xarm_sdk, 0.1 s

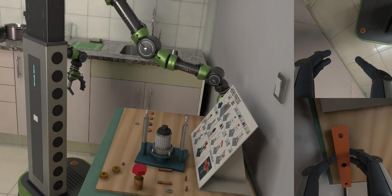R 390 -783 866, -2 1 -100, -66 75 2, 26, tips 0 -22 144, 12 21 146, -12 22 146. L 232 227 742, 24 2 -97, -97 -4 -25, 59, tips 0 39 145, 12 -37 146, -12 -37 146. Base. Camera -920 -1509 1500, 68 64 -35, 71 -70 9
right.set_servo_cartesian([389.5, -782.7, 866.3, 178.8, -0.3, -138.6])
right.set_gripper_position(174)
right.move_thumb(0.0, -21.6, 144.3)
right.move_index(11.5, 21.2, 146.4)
right.move_middle(-11.5, 21.5, 146.5)
left.set_servo_cartesian([232.0, 227.3, 741.9, -165.8, 0.2, -87.3])
left.set_gripper_position(401)
left.move_thumb(0.0, 39.2, 145.2)
left.move_index(11.5, -37.4, 146.5)
left.move_middle(-11.5, -37.4, 146.5)
base.move(0.0, 0.0, 0.0)

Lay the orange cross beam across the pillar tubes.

right.set_servo_cartesian([411.2, -739.9, 891.1, 179.0, -0.2, -134.8])
right.set_gripper_position(74)
right.move_thumb(0.0, -2.7, 137.3)
right.move_index(11.5, 4.2, 140.4)
right.move_middle(-11.5, 5.5, 141.2)
left.set_servo_cartesian([232.0, 227.5, 741.7, -165.8, 0.1, -87.3])
left.set_gripper_position(402)
left.move_thumb(0.0, 39.4, 145.2)
left.move_index(11.5, -37.8, 146.5)
left.move_middle(-11.5, -37.8, 146.5)
base.move(0.1, 0.1, 0.0)
